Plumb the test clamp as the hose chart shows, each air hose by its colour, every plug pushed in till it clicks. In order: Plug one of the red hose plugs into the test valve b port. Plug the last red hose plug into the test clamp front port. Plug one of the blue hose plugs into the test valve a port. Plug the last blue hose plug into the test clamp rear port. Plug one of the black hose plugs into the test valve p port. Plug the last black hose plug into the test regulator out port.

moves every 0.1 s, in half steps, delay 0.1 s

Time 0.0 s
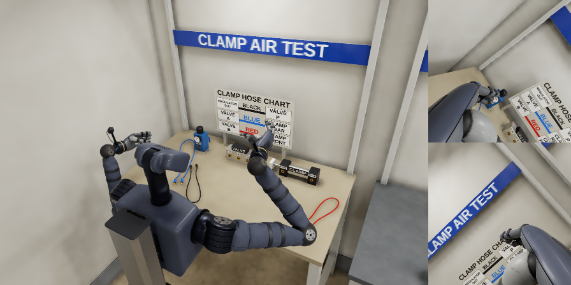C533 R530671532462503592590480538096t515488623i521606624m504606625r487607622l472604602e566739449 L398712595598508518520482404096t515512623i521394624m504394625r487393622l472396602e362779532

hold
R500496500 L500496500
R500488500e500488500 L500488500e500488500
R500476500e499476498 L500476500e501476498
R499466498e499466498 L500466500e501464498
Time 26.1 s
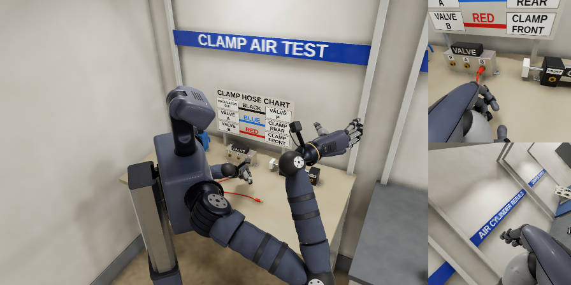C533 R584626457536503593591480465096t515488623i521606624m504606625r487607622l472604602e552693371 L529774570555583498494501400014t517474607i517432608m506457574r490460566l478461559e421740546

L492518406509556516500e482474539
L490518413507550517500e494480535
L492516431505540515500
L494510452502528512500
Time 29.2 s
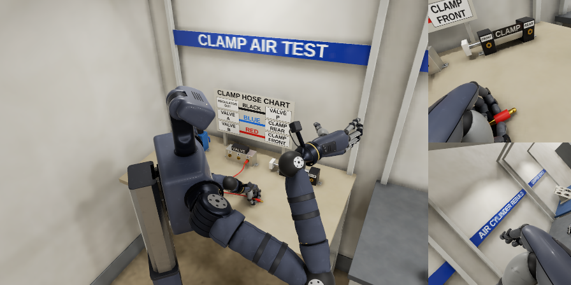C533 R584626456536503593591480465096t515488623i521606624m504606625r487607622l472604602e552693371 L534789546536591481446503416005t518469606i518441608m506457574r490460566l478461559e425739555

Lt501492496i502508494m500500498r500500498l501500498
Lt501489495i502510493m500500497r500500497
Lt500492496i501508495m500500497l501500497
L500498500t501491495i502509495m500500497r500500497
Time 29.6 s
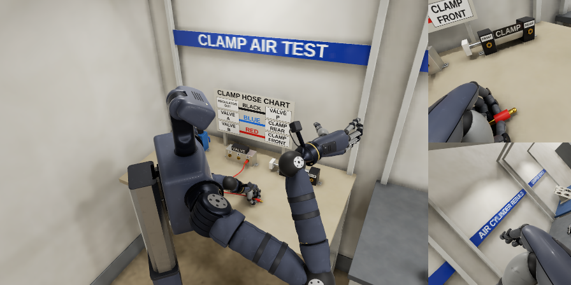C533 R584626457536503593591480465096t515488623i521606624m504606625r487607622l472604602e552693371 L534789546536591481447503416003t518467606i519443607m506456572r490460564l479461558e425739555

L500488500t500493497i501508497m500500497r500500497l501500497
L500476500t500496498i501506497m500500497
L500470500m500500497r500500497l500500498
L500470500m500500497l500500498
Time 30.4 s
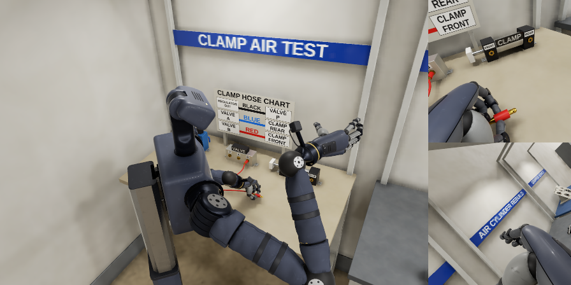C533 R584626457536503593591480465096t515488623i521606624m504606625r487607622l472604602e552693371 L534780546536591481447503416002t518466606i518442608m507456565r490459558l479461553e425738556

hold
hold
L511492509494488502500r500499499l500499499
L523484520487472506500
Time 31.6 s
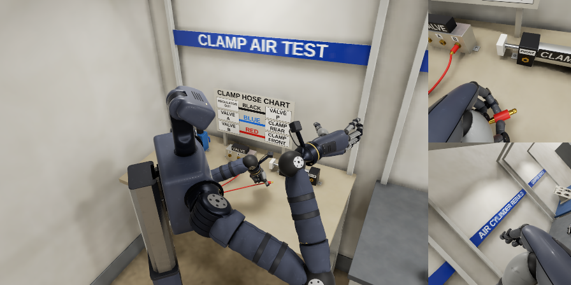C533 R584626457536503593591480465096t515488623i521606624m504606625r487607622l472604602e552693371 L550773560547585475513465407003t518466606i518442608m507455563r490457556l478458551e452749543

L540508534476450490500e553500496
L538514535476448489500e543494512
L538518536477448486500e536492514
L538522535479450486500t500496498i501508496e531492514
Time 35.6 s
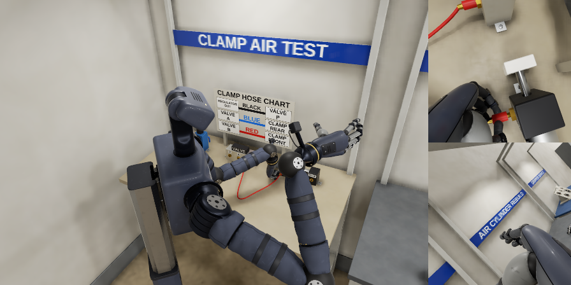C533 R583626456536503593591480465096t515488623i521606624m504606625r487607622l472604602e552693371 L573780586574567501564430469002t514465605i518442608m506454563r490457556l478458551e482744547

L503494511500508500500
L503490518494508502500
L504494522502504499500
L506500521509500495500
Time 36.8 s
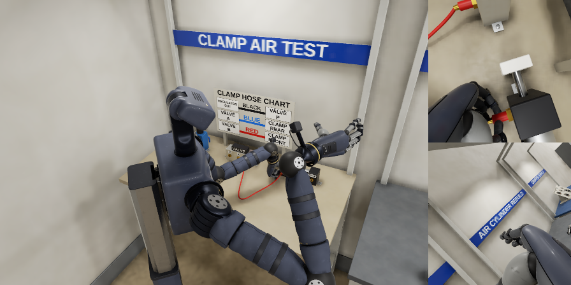C533 R584626456536503593591480465096t515488623i521606624m504606625r487607622l472604602e552693371 L573780587574568499564430469002t515465605i518442609m506454563r490457556l478458551e483743548

hold
hold
hold
hold
L505496509505504496500
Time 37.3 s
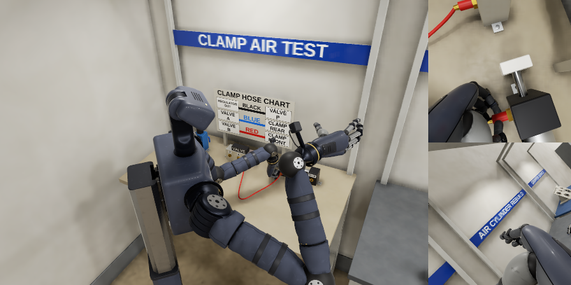C533 R583626456536503593591480465096t515488623i521606624m504606625r487607622l472604602e552693371 L574780587574567501564430469002t515465605i518442608m506454563r490457556l478458551e482743548

L502500501509506495500
L501500496507506496500
L500500492
hold
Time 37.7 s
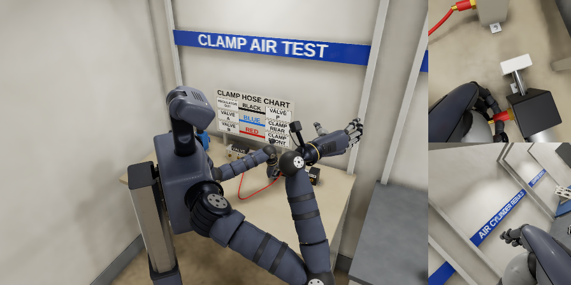C533 R584626457536503593592480465096t515488623i521606624m504606625r487607622l472604602e552693371 L573780586576565501561430464002t517465606i518442608m506454563r490457556l478458551e480744547

L498500494
hold
R499500496 L500500494500502500500
Lt501488494i503513493
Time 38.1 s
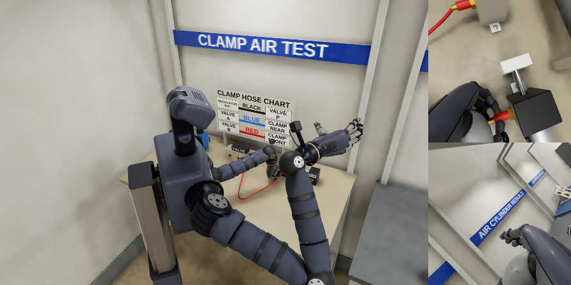C533 R584626457536503593592480465096t515488623i521606624m504606625r487607622l472604602e552693371 L573780586576565501561430464002t517466606i518442608m506454563r490457556l478458551e479744547

L499500496t500496498i501505498
L501500498t500501500i500499500
L502500499t500502501i500498500
R500500500 L500498500t500504500i500498499
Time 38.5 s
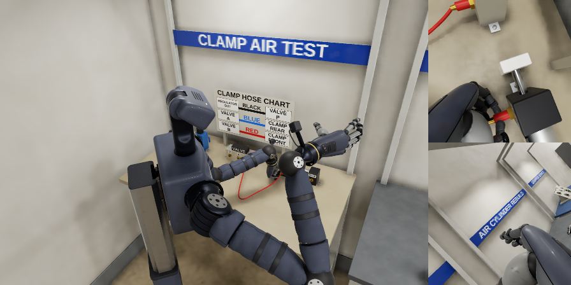C533 R584626456536503593591480465096t515488623i521606624m504606625r487607622l472604602e552693371 L574780586576565501561430463004t517466606i518440609m506454563r490457556l478458551e480744547

L489488497t500505500i500497500
L477474494t500507501i499492499m500501505r500502504l501502503
L470466492499502498500t500504500i499492499m500502507r500501504l500501503
L467462489501506498500i499495499m500502507r500502507l501502505
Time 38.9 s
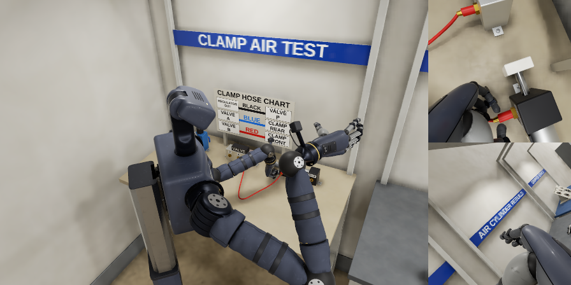C533 R584626457536503593591480465096t515488623i521606624m504606625r487607622l472604602e552693371 L571776585576565500561429463013t517473607i518434608m506455565r490458558l478459552e478745547

L467458481504512499500i500499500m500500506l500501503
L468452472507520496500i500501500m500500504r500500504l500500502e457506511
L467448460508530493500m500500503r500500502l500500502
L465444454510536491500i500501500r500500502
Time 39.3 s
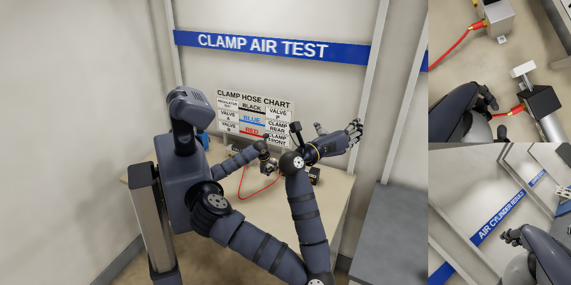C533 R584626457536503593592480465096t515488623i521606624m504606625r487607622l472604602e552694371 L563767580577563494554430454015t517474606i517432608m506456573r490459564l478460556e470746548

L467444454509538489500
L472450456507536489500r500500502l500500502
L479460467503528491500
L487472477502520493500l501500501
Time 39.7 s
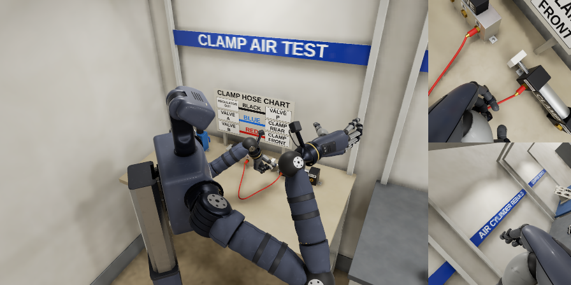C533 R583626457536503593591480465096t515488623i521606624m504606625r487607622l472604602e552694371 L557755570578558477534430437014t517474606i517432608m506457574r490459566l478460559e459747550

L494486487501512496500
L499496496
L500500500500500500500
Ll500501501
hold
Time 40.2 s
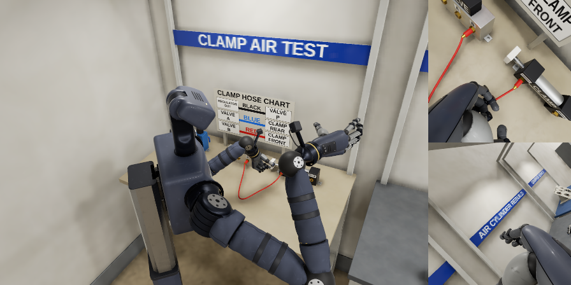C533 R584626457536503593591480465096t515488623i521606624m504606625r487607622l472604602e552693371 L555752567578556472528429435014t517474606i517432608m506457574r490459566l479460559e456747551

B492500500
B479500500
B466500500
B455500500
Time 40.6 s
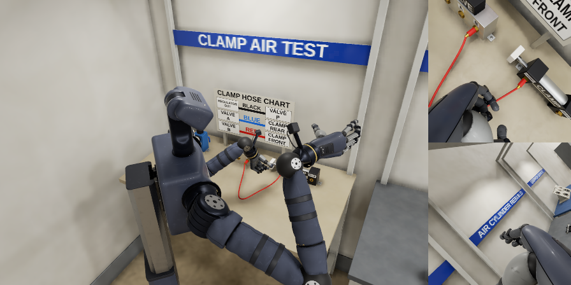C533 R580627455536503593592480465096t515488623i521606624m504606625r487607622l472604602e548693370 L551753566577557472528429435014t517474606i517432608m506457574r490459566l479461560e453747550

B445500500
B440500500
B440500500
B444500499
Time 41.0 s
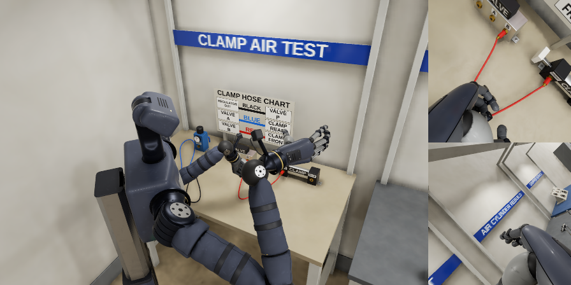C533 R554626448537503593591480465096t515488623i521606624m504606625r487607622l472604602e526693364 L527752559578556472527429435014t517474606i517432608m506457574r490459566l479461560e431747544

B450500499
B460500500
B473500500
B487500500
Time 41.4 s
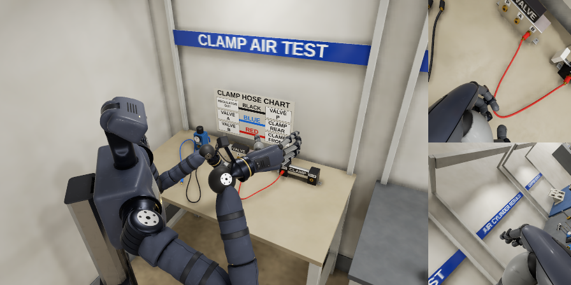C533 R534626443537503593591480465096t515488623i521606624m504606625r487607622l472604602e505693358 L507752554578556472527429435014t517474606i517432608m506457574r490459566l479461560e410747538

R514504504
hold
hold
hold
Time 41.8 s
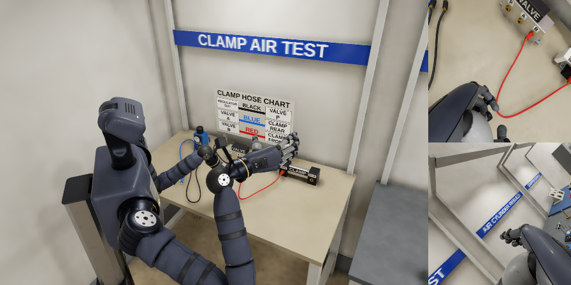C533 R535627443537503593591480465096t515488623i521606624m504606625r487607622l472604602e502693358 L507753554577557472528429435014t517474606i517432608m506457574r490459566l479461560e407747537

hold
hold
hold
hold
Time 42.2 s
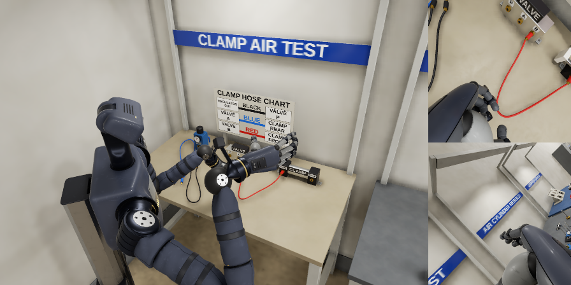C533 R533626443537503593591480465096t515488623i521606624m504606625r487607622l472604602e502693358 L506752553578556471527429435014t517474606i517432608m506457574r490459566l479461560e407747537

hold
L482504510505512503500
L465508521510528505500
L449510532512542507500
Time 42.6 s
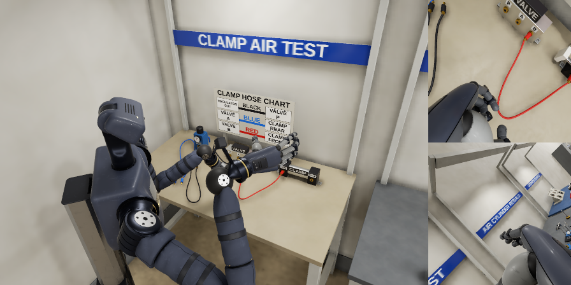C533 R534626443537503593591480465096t515488623i521606624m504606625r487607622l472604602e502693358 L504753555575558468524432431014t517474606i517432608m506457574r490459566l479461560e405746539

L439508541517550507500
L432504544519554507500
L430498544520558504500
L430498544521558502500
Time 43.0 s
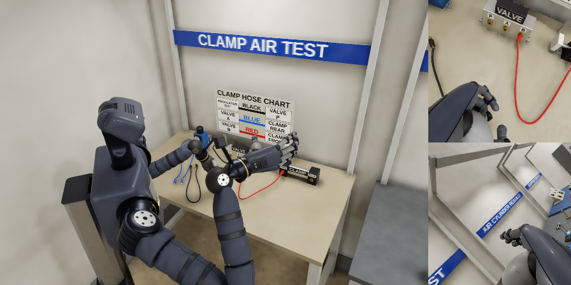C533 R534626443537503593591480465096t515488623i521606624m504606625r487607622l472604602e502693358 L490755563556567451499442419014t517474606i517432608m506457574r490459566l479461560e390739550

L430502544523558501500
L428506545523558499500
L429510547524560497500
L429516547523560493500
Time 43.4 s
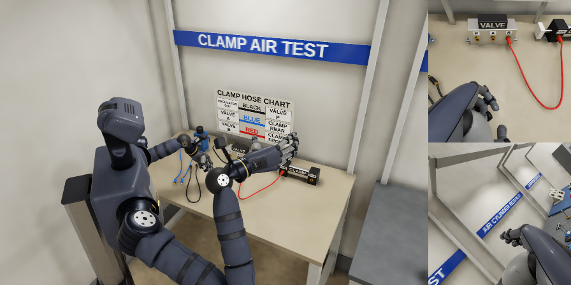C533 R534626443537503593591480465096t515488623i521606624m504606625r487607622l472604602e502693358 L473756572532576444462456419014t517474606i517432608m506457574r490459566l479461560e373728557

L430520544520558492500
L430526544522558489500
L428530545521558487500
L427534543519558486500
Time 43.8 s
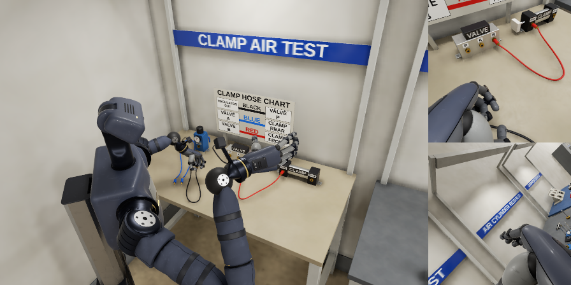C533 R534626443537503593591480465096t515488623i521606624m504606625r487607622l472604602e502693358 L457761582514584447427472438014t517474606i517432608m506457574r490459566l479461560e362720557

L428538545518558484500
L428542545516560483500
L428544545513558481500
L431546542511556480500
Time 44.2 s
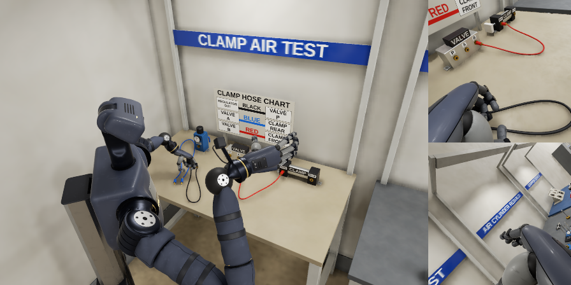C533 R534626443537503593591480465096t515488623i521606624m504606625r487607622l472604602e502693358 L441770592503589454405488473014t517474606i517432608m506457574r490459566l479461560e358718556

L438544538509552481500
L450534530508540485500
L467524521505528490500
L482512510503516495500
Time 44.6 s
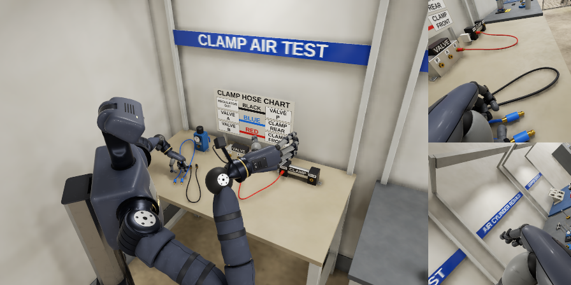C533 R534626443537503593591480465096t515488623i521606624m504606625r487607622l472604602e502693358 L428778600500591459400502505014t517474606i517432608m506457574r490459566l479461560e363719559

hold
hold
L500500500
L502502499502500499500t499504500i499496500
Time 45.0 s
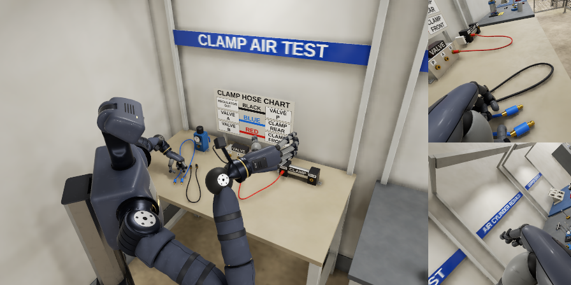C533 R534626443537503593591480465096t515488623i521606624m504606625r487607622l472604602e502693358 L427779601499591459401504510014t517474606i517432608m506457574r490459566l479461560e365719560

L513504494511498497500t498511502i498488502
L526506488525498492500t497512507i498485507
L537506483536498489500t498512508
L540506480540496486500t499507505
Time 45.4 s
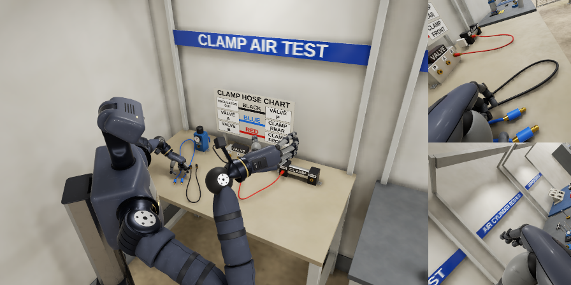C533 R534626443537503593591480465096t515488623i521606624m504606625r487607622l472604602e502693358 L431780600503596471401506510031t515484611i515419613m506457574r490459566l479461560e363720557

L535504483536496487500t499504502
L526504488527496492500
L515502493515498495500t501500500
hold
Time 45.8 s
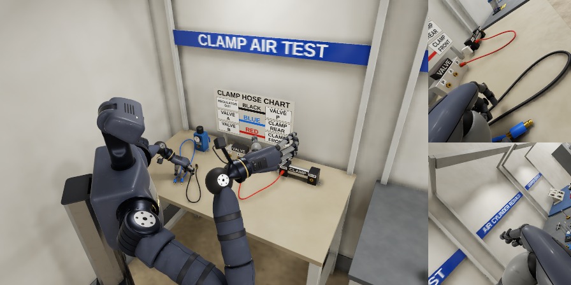C533 R534626443537503593591480465096t515488623i521606624m504606625r487607622l472604602e502693358 L438781597511599495401511509038t514490614i515417615m506457574r490459566l479461560e359725547

hold
hold
L500510500
L502518499498502499500
L501520498
